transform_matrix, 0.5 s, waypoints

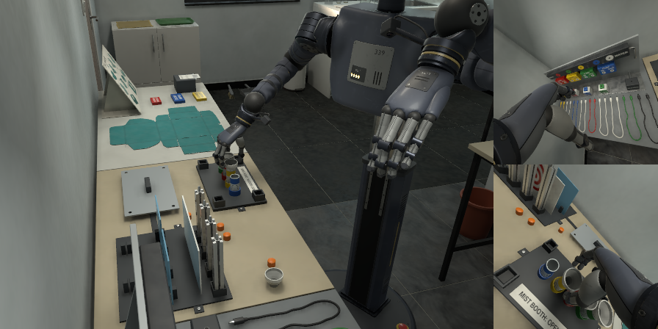R 280 -393 912, 0 0 -100, 97 -24 0, 56, tips 15 11 124, 24 83 126, 6 83 126, -10 41 65, -22 39 59. L 599 330 1325, 0 0 -100, -100 0 0, 96, tips 15 12 123, 21 -106 124, 4 -106 125, -13 -107 122, -28 -104 102. Base. Camera 1203 595 1638, -63 -62 -48, -70 71 1
right matrix: 0.240 0.971 0.004 0.280 0.971 -0.240 0.003 -0.393 0.004 0.003 -1.000 0.912; gripper: 0.056; thumb: 0.015 0.011 0.124; index: 0.024 0.083 0.126; middle: 0.006 0.083 0.126; ring: -0.010 0.041 0.065; little: -0.022 0.039 0.059
left matrix: 0.001 -1.000 -0.001 0.599 -1.000 -0.001 0.000 0.330 0.000 0.001 -1.000 1.325; gripper: 0.096; thumb: 0.015 0.012 0.123; index: 0.021 -0.106 0.124; middle: 0.004 -0.106 0.125; ring: -0.013 -0.107 0.122; little: -0.028 -0.104 0.102
base: 0.000 0.000 0.000

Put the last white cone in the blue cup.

right matrix: 0.228 0.974 0.003 0.315 0.974 -0.228 -0.002 -0.343 -0.001 0.003 -1.000 0.942; gripper: 0.060; thumb: 0.015 0.009 0.124; index: 0.024 0.085 0.126; middle: 0.006 0.085 0.126; ring: -0.010 0.041 0.066
